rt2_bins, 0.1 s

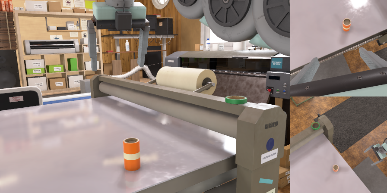R 763 138 426, 40 -10 -91, -19 -98 3, 110. Base. Camera 193 401 458, 84 -50 -19, -52 -86 -3

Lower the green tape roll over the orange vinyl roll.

0 128 128 128 128 128 128 0 128 128 128
